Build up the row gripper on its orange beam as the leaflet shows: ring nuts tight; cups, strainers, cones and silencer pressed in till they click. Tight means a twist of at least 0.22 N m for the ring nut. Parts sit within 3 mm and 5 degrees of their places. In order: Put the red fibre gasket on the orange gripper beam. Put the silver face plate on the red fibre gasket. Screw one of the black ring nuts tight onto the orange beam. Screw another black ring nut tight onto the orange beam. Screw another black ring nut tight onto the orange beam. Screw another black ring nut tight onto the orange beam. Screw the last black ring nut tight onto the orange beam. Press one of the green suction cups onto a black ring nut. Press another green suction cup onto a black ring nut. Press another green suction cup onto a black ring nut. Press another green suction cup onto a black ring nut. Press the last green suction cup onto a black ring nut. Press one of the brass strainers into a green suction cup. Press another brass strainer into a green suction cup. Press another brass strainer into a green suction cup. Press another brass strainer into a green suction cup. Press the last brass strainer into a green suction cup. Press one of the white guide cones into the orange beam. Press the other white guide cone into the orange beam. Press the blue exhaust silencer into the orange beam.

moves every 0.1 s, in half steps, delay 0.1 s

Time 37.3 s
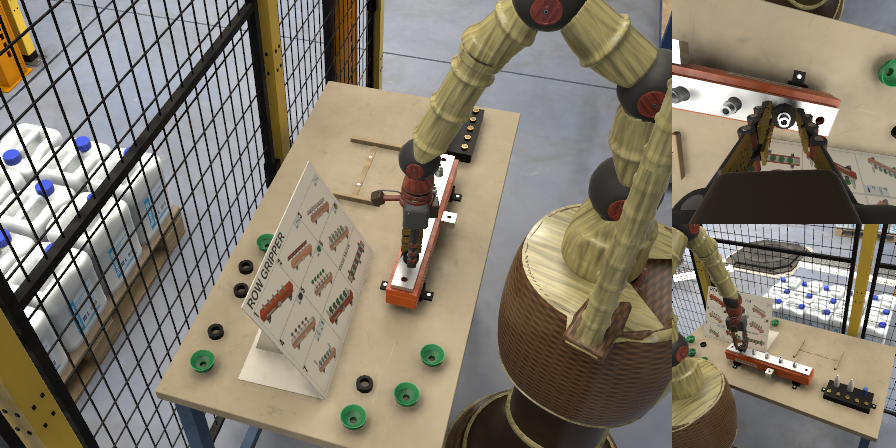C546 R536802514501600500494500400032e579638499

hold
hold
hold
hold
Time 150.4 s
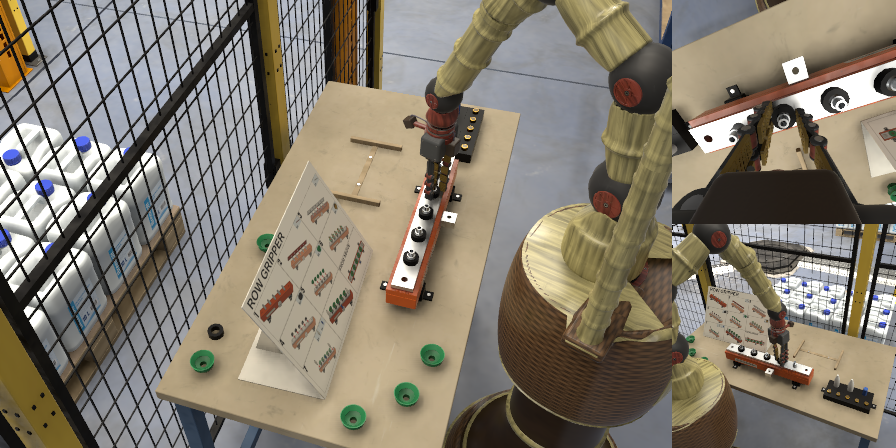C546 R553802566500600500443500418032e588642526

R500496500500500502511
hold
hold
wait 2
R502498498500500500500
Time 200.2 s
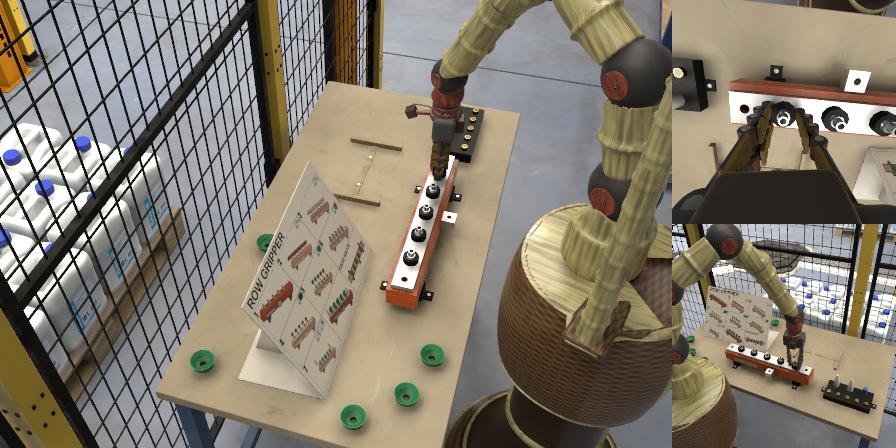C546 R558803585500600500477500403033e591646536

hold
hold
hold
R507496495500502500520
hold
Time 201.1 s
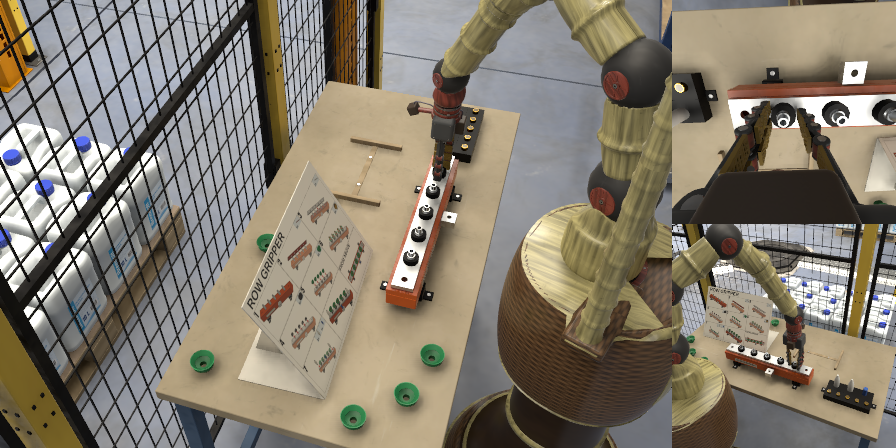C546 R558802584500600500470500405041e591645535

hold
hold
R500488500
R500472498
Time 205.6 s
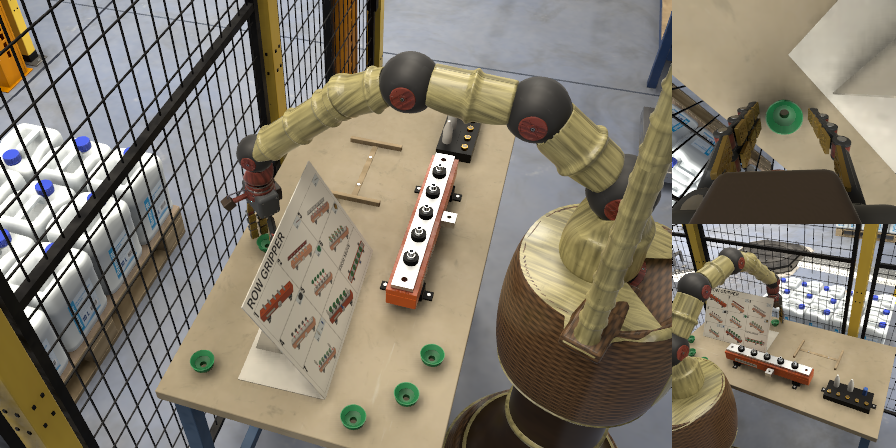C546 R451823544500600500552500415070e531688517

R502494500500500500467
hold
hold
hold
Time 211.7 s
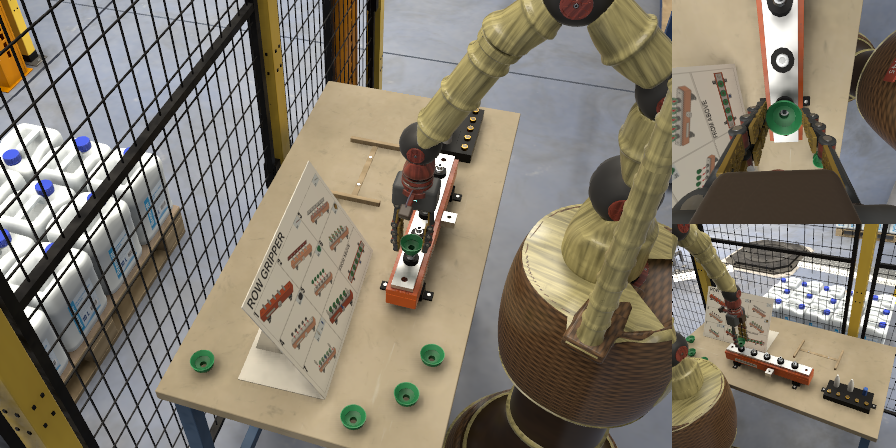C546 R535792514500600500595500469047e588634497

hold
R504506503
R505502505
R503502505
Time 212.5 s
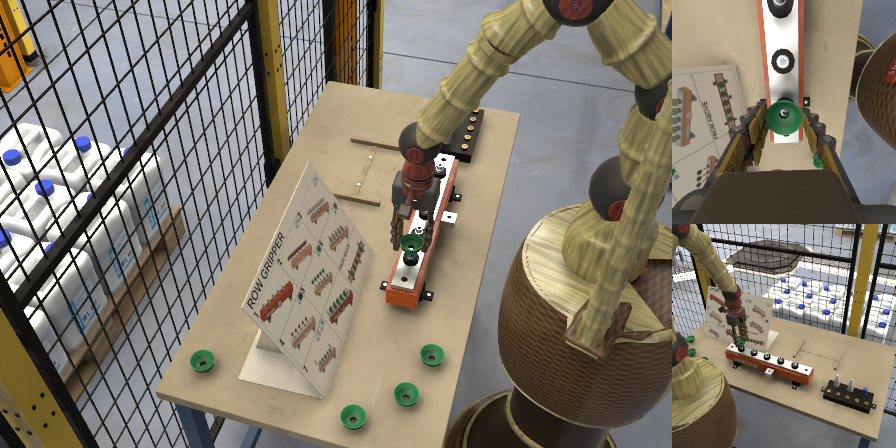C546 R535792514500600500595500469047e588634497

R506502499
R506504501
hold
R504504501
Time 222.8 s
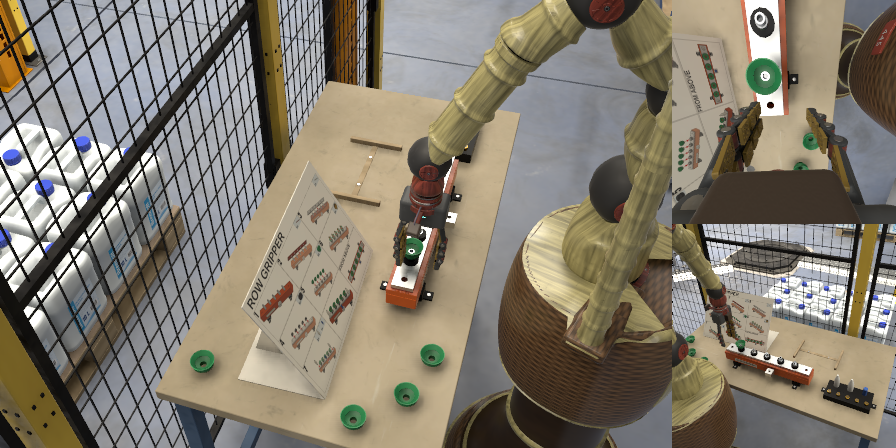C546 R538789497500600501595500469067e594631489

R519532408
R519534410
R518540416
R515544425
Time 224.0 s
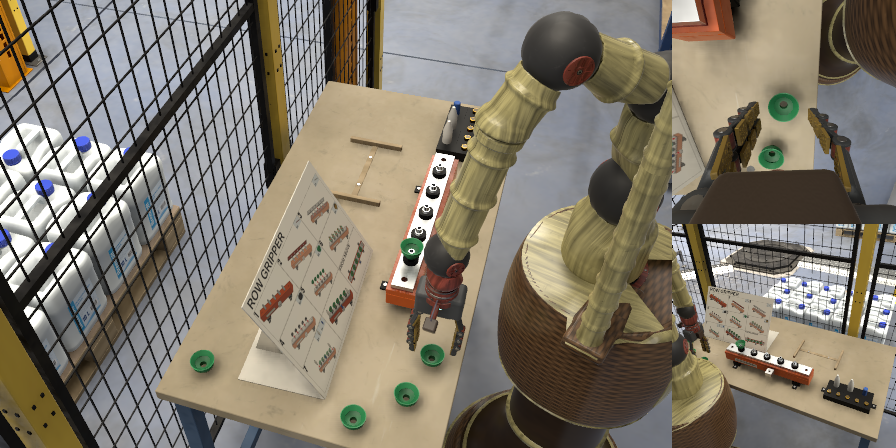C546 R544812462501600501595500469070e578643470

hold
hold
hold
hold
R502510502
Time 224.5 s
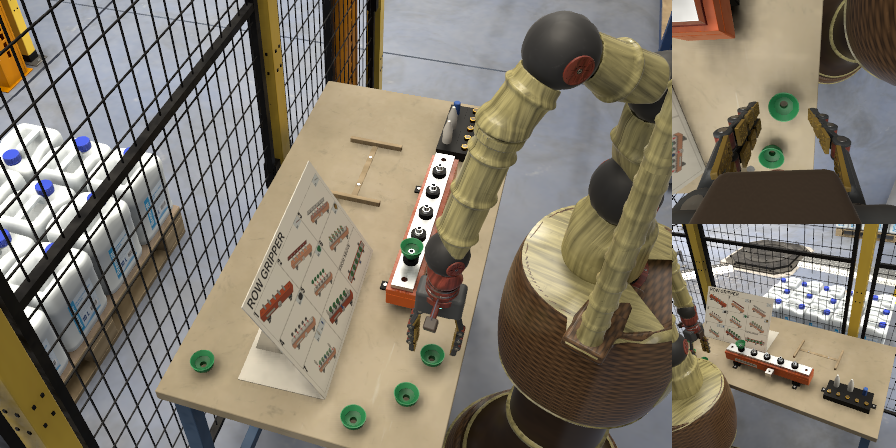C546 R544812462500600500595500469070e578643471

R501524504
R501536504
R504540503
R504534503
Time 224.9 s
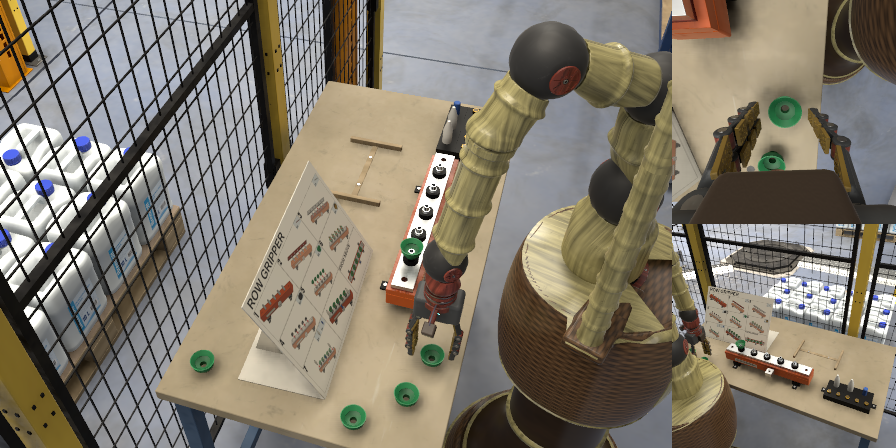C546 R544818462500600500595500469070e574647470

R502520500
R504508501
hold
hold
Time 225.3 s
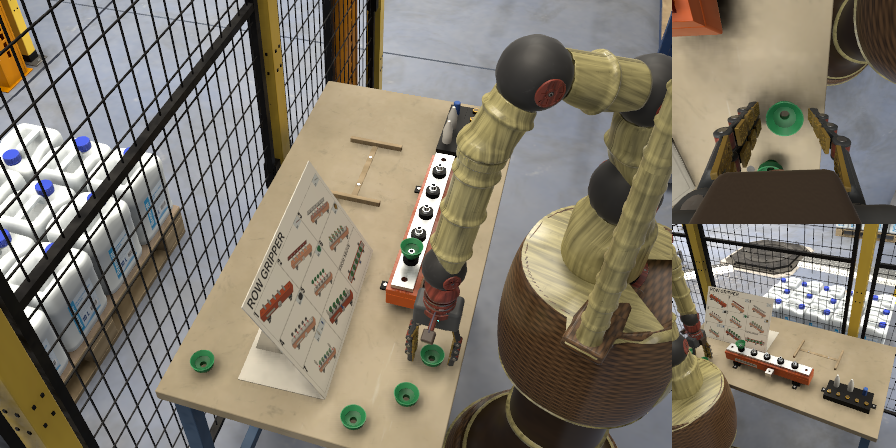C546 R544823462500600500595500469070e569651469

R502496500500500500467
hold
hold
hold
hold
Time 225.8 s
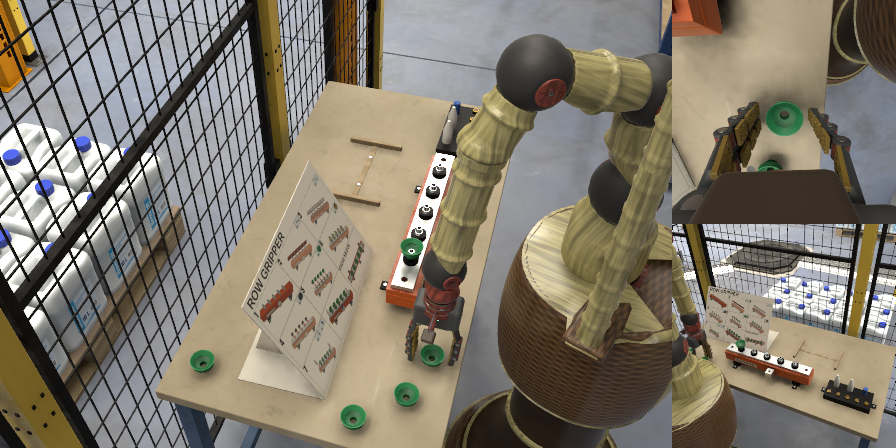C546 R544822462500600500595500469069e569651469

hold
hold
hold
hold
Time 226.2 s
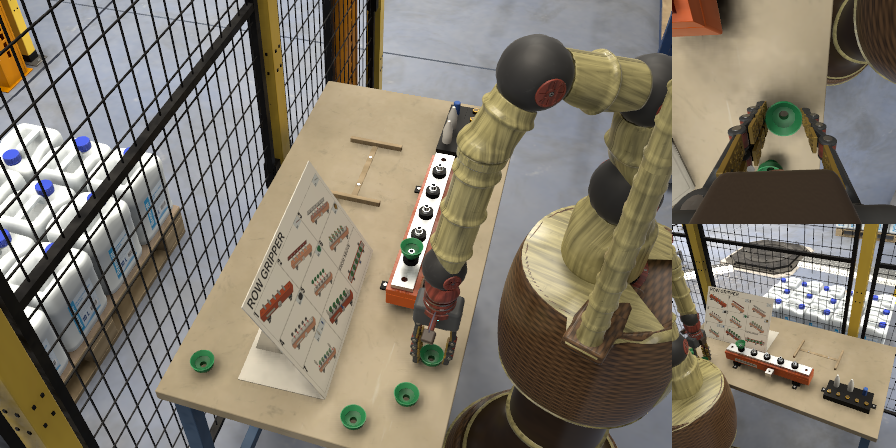C546 R544822462500600500595500469048e569651469

hold
hold
hold
R502482500
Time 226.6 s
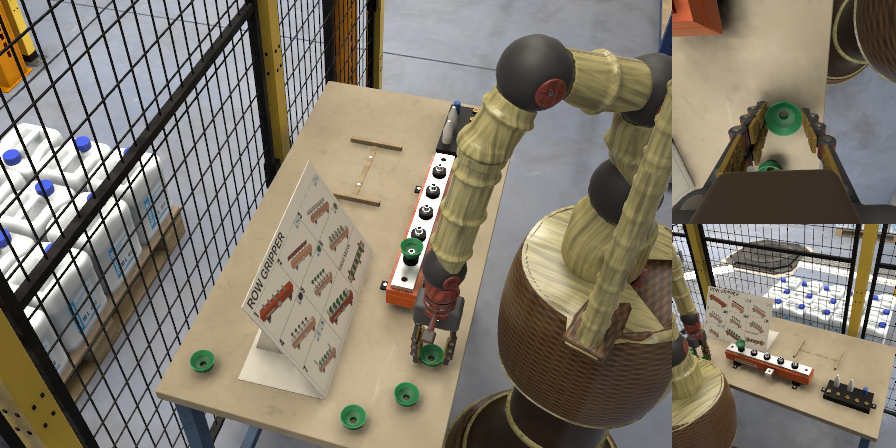C546 R544822462500600500595500469047e569651469

R502462500
R504436503
R505418507
R501406518
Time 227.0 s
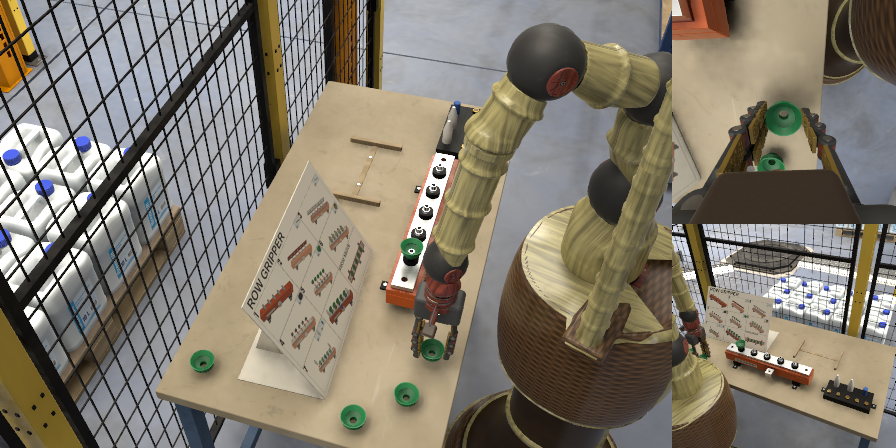C546 R544816462500600500595500469047e575646470

R501408533
R501420553
R500434571
R500446585
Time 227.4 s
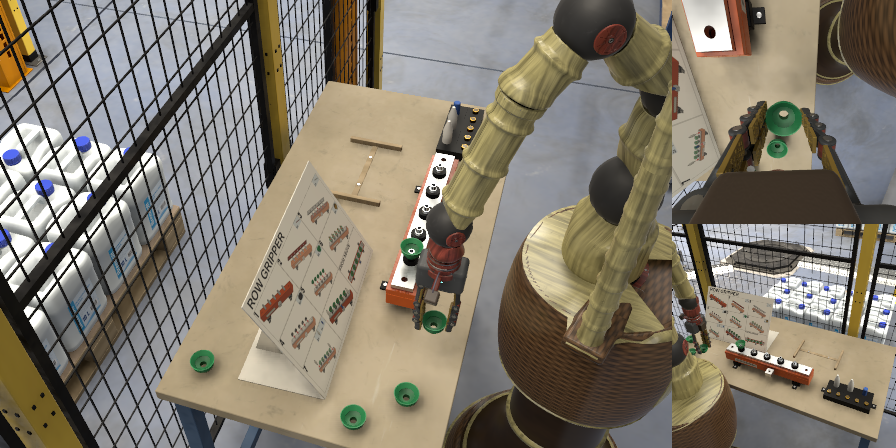C546 R544797469499600499595500469047e590634477

R499454591
R499462595
R498466599
R499468605
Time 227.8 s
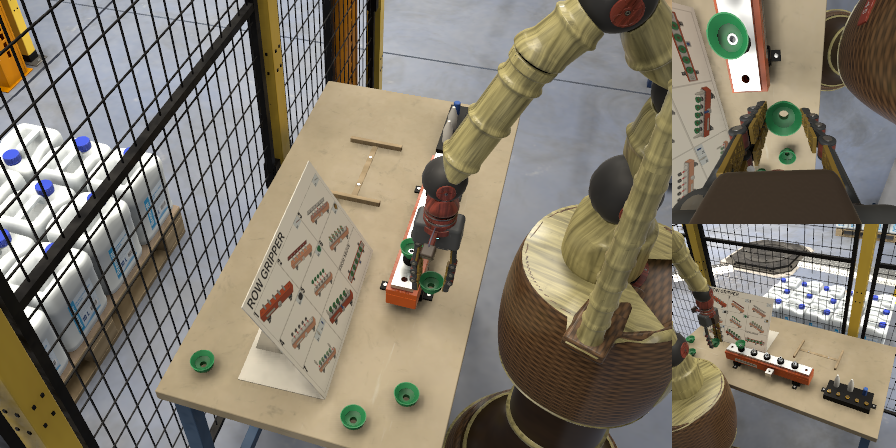C546 R543788487500600498595500469047e598629485

R499468611
R500476617
R500486617
R499502605
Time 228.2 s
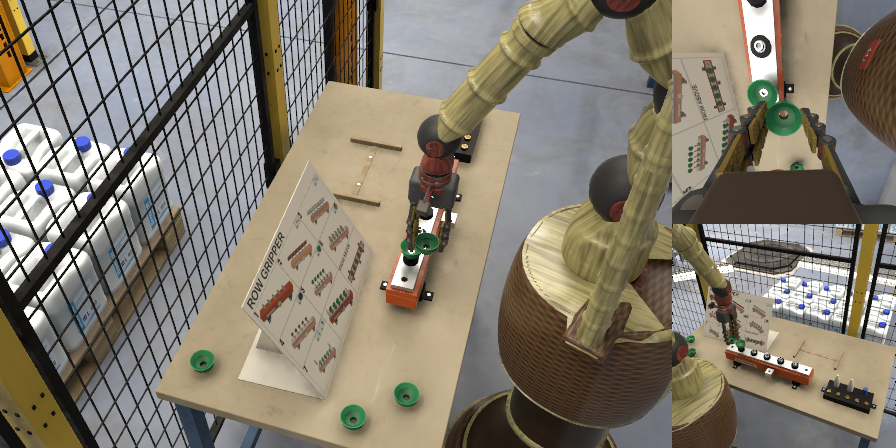C546 R542782509500600498595500469047e601628492

R500514589
R500524569
R503528549504500501500
R504528529
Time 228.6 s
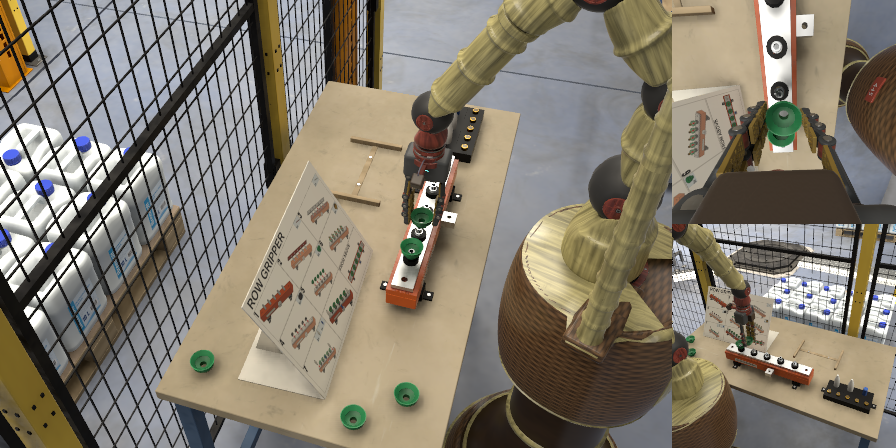C546 R541785528500600498595499469047e596630500

R502522514
R503512506
hold
hold
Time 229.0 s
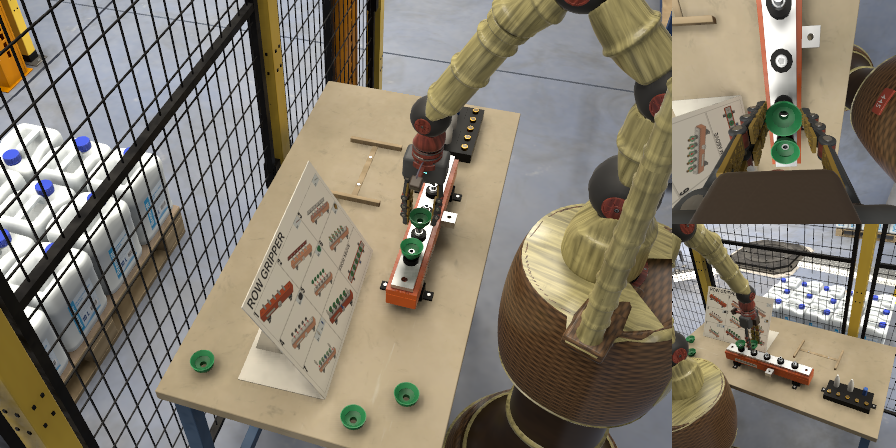C546 R541790532500600500595500469047e592633503

hold
R502506498
R502514498
R502518500
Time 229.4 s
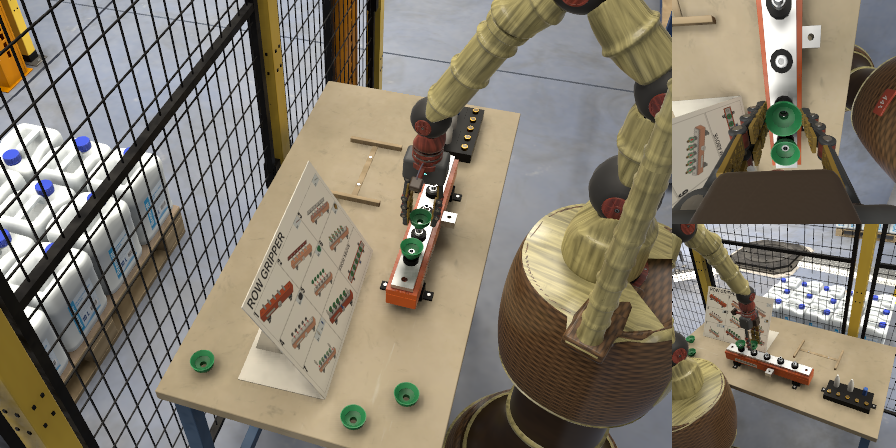C546 R542791532500600500595500469047e592633503

R502512500
R502506500
hold
hold
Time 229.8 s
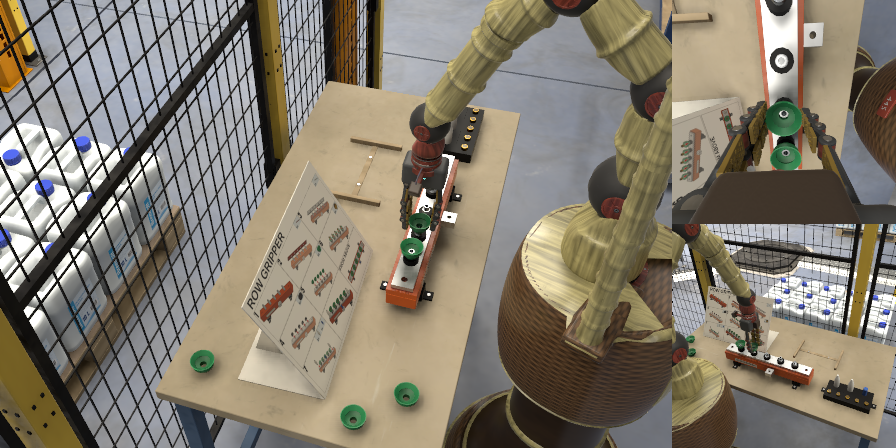C546 R541794532500600500595500469047e589635505

hold
R504504501
R502510500
R502514500
R502512500
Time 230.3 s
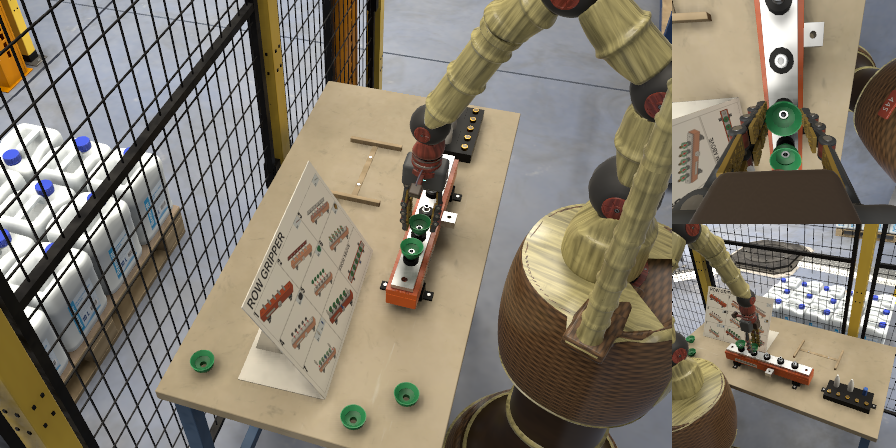C546 R541795532500600500595500469047e588635505

R502516500
R502520500
hold
R502518500
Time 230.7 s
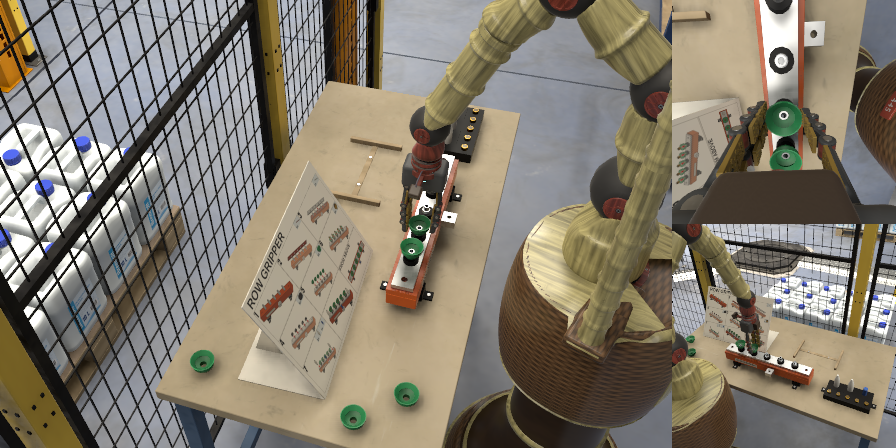C546 R541796532500600500595500469047e587636506

hold
hold
R504508501
R504502501
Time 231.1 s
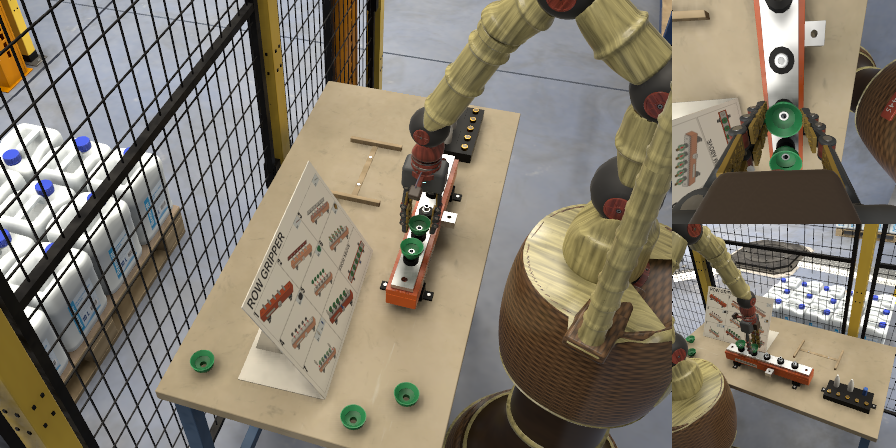C546 R541796532500600500595500469047e587636506

R504496501
R504492501
R502490500
hold
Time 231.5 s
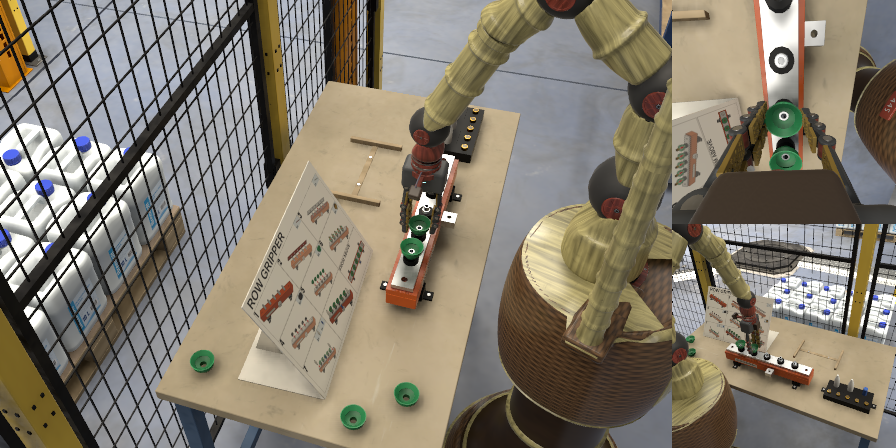C546 R541796532500600500595500469047e588636506

hold
R502490500500500500519
hold
hold
hold
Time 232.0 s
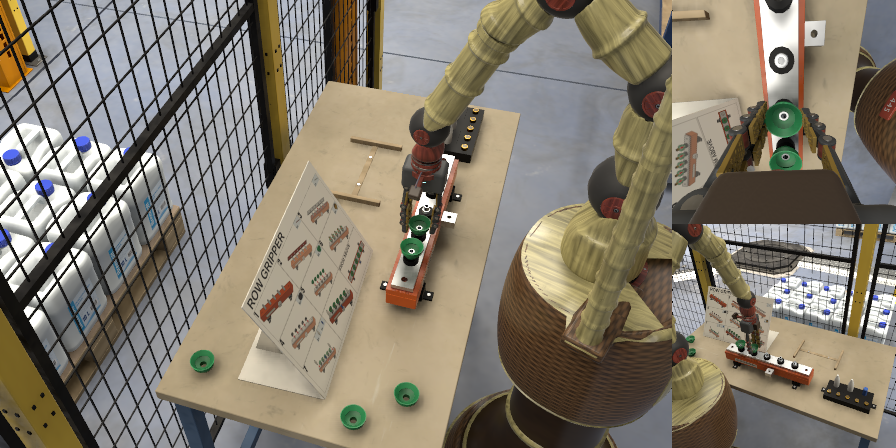C546 R541796532500600500595500469048e588636506

hold
hold
hold
hold
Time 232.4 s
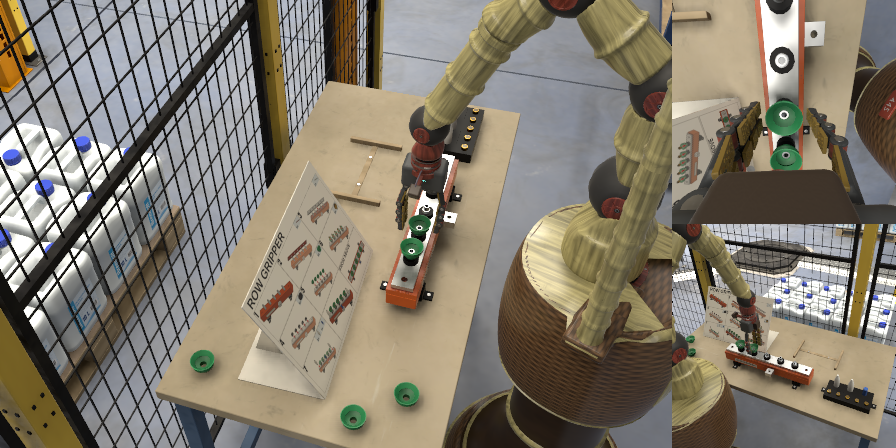C546 R541795532500600500595500469066e588636505

R504488499
R504470499
R503450490
R500436472
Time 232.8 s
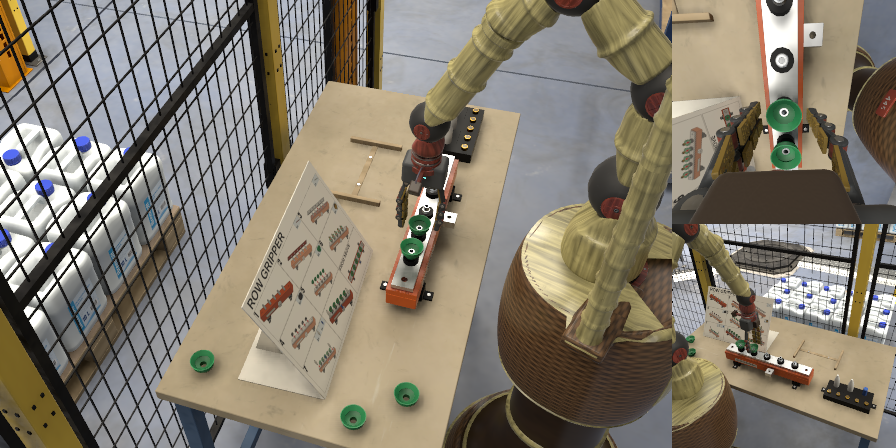C546 R541792531500600500595500469066e590634504

R495444447500500500505
R491472422
R489502406
R488520399
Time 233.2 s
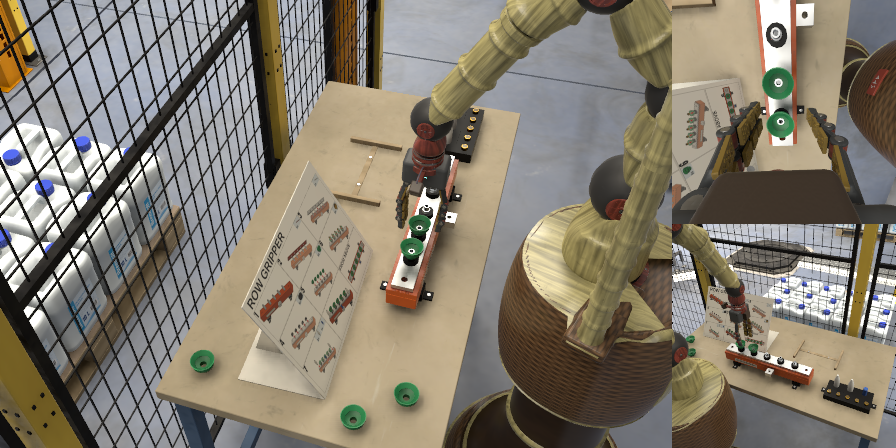C546 R540783519500600501595500469066e597629496

R488528397
R490528396
R490528396
R490528396
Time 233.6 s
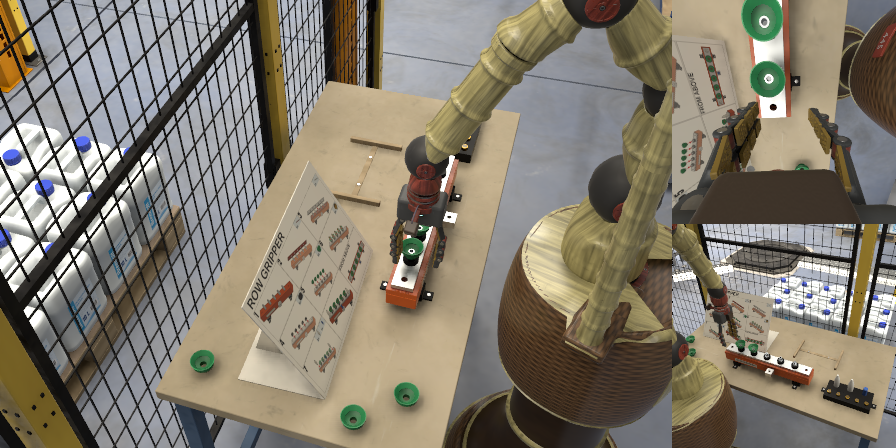C546 R536789498500600502595500469071e593631490

R487530391
R486534383
R486536373
R486538369
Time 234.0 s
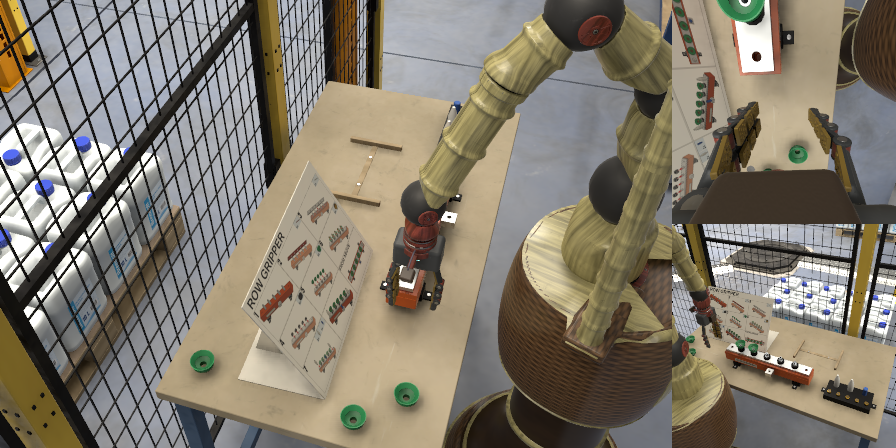C546 R533796475500600502595500469071e586634481

R486540373
R488542383
R492542402
R495538423
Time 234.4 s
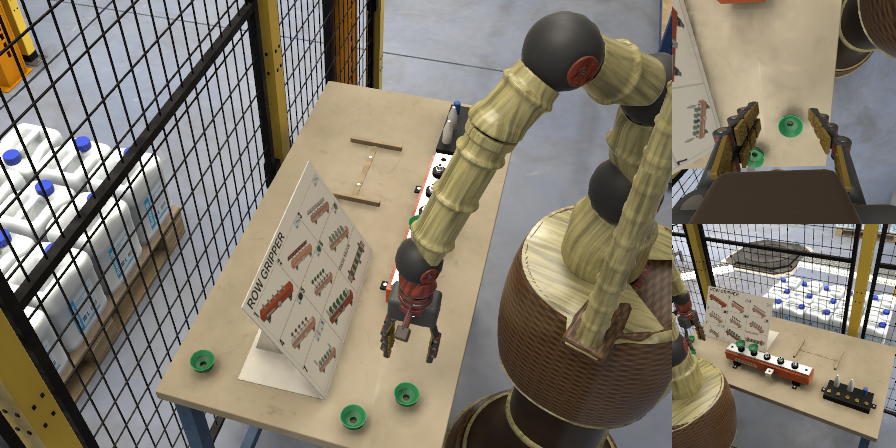C546 R530803452500600502595500469071e577641467

R497530447
R499522467496500501500
R500514484
R503506494
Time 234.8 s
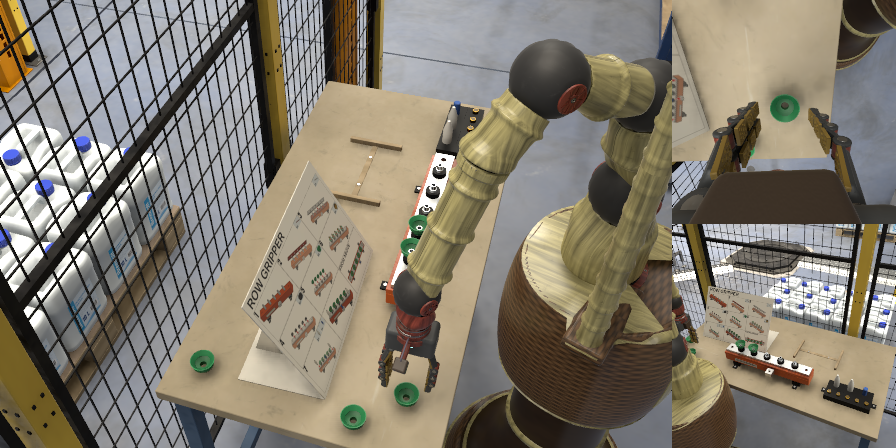C546 R529811439500600501595500469071e572647459

R502500498
hold
hold
R502510500
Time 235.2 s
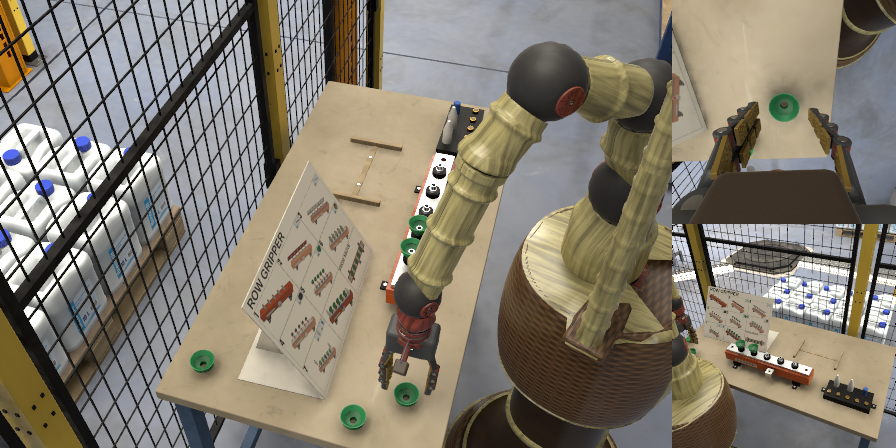C546 R529812439500600500595500469071e571648458

R502526502
R504538503
R504542503
R504534501
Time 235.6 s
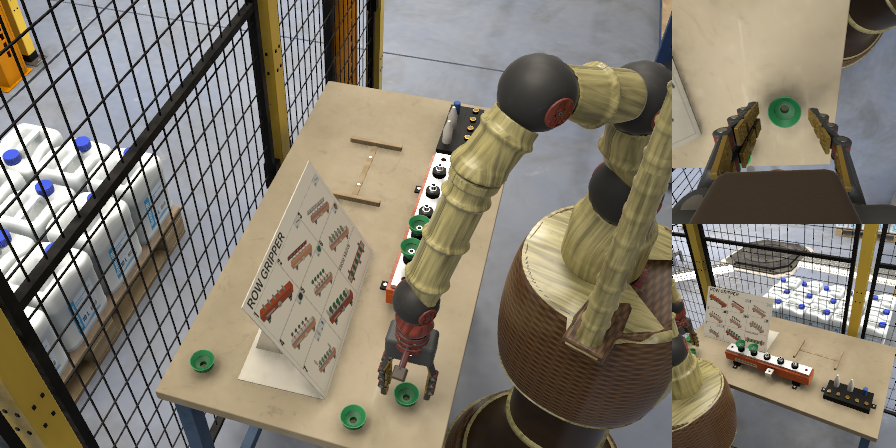C546 R529818439500600500595500469071e568651457

R502522500
R502508500
hold
hold
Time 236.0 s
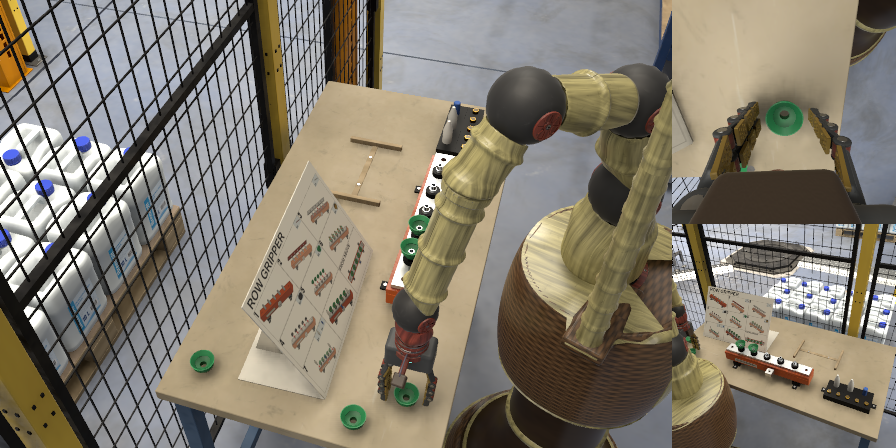C546 R529823439500600500595500469071e565655455

R504496501500500500467
hold
R502498500
hold
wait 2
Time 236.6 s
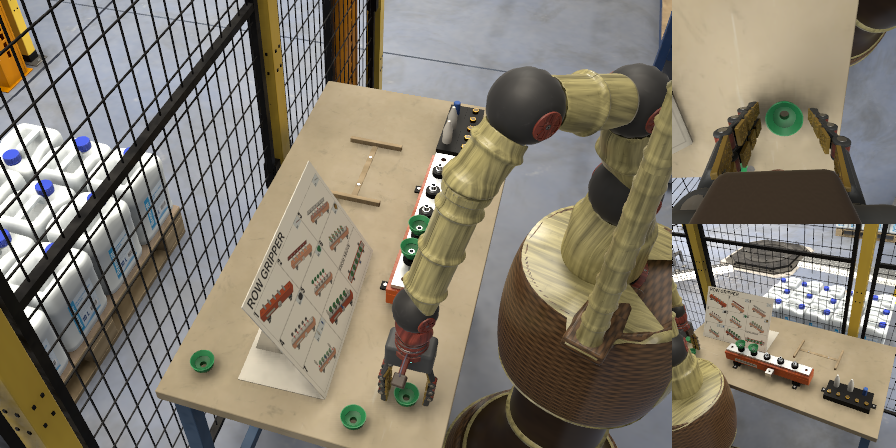C546 R529823439500600500595500469068e564656455

hold
hold
hold
hold
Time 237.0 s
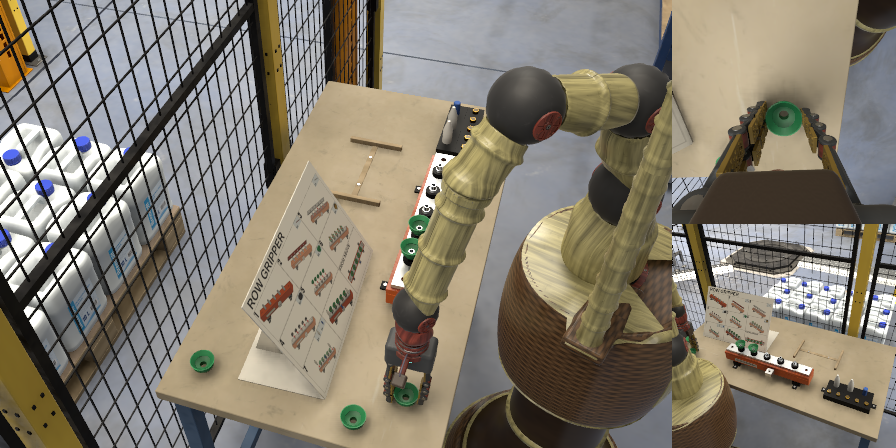C546 R529823439500600500595500469048e564656455

hold
hold
hold
hold
R502480500
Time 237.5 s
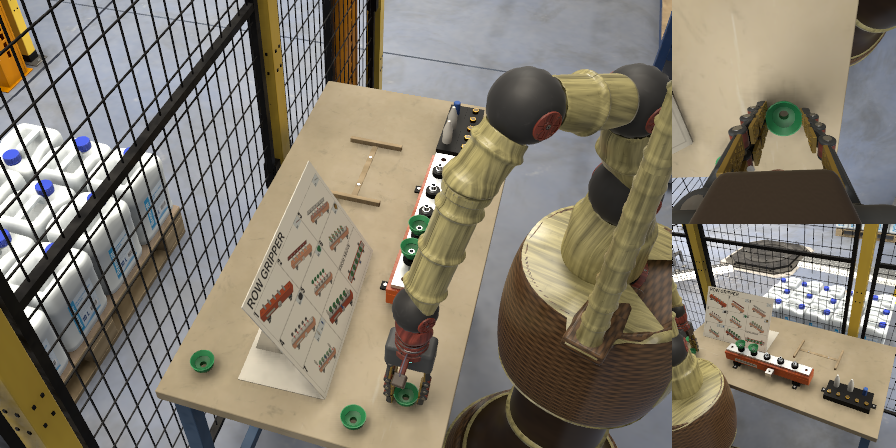C546 R529823439500600500595500469047e564656455

R502460500
R504434503
R505418507
R505408519
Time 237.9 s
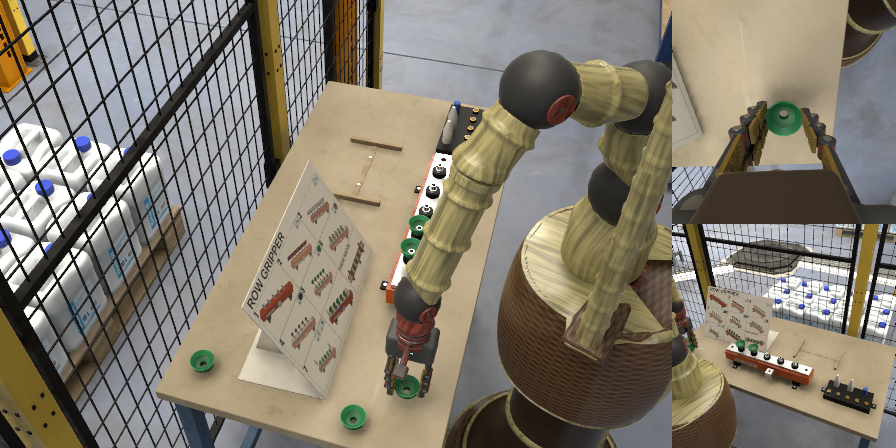C546 R529813439499600500595501469047e569650457

R507410535
R510424556
R514440573
R516454585
